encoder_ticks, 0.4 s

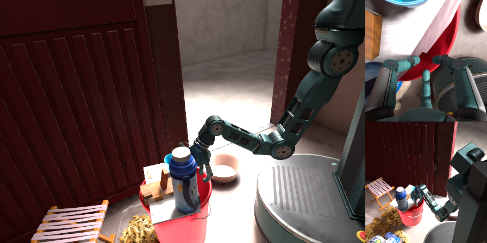R joints -16 15 106 9 -83 163, 493 134 352, 2 -4 -100, -83 -56 1, 32, tips 0 -24 152, 21 12 152, -21 12 152. Torso joints 163. Camera 291 795 979, 32 -83 -46, -95 -31 -9
1861,2220,3256,2156,1107,3905,32,0,-24,152,21,12,152,-21,12,152,163

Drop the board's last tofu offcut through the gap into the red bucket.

1877,2314,3236,2155,1031,3931,40,0,-28,152,24,14,152,-25,14,152,163
